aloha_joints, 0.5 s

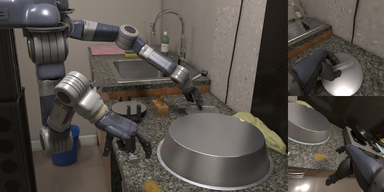R joints 76 6 -8 131 38 -107 -30, 293 -399 157, 11 6 -99, 96 -26 9, 96, tips 15 -12 123, 24 105 124, 6 106 125, -10 40 66, -22 39 59. L joints 9 76 -115 40 50 -59 138, 717 192 31, 41 -14 -90, -31 -95 0, 21, tips 15 -28 125, 24 -64 126, 6 -64 125, -10 -40 66, -22 -39 60. Torso joints 640. Base. Camera 215 -1152 617, 15 92 -36, 99 -16 1
[0.160, 1.318, -2.014, 0.700, 0.867, -1.038, 2.411, 0.22, 0.015, -0.028, 0.125, 0.024, -0.064, 0.126, 0.006, -0.064, 0.125, -0.010, -0.040, 0.066, -0.022, -0.039, 0.060, 1.329, 0.105, -0.146, 2.285, 0.663, -1.871, -0.518, 1.00, 0.015, -0.012, 0.123, 0.024, 0.105, 0.124, 0.006, 0.106, 0.125, -0.010, 0.040, 0.066, -0.022, 0.039, 0.059, 0.640, 0.000, 0.000, 0.000]

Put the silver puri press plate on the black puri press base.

[0.143, 1.300, -2.013, 0.666, 0.855, -1.022, 2.417, 0.00, 0.016, -0.039, 0.123, 0.023, -0.056, 0.125, 0.006, -0.058, 0.125, -0.010, -0.040, 0.066, -0.021, -0.039, 0.059, 1.327, 0.106, -0.147, 2.284, 0.661, -1.870, -0.516, 1.00, 0.015, -0.012, 0.123, 0.023, 0.106, 0.124, 0.006, 0.106, 0.125, -0.010, 0.040, 0.066, -0.022, 0.039, 0.059, 0.640, 0.000, 0.000, 0.000]
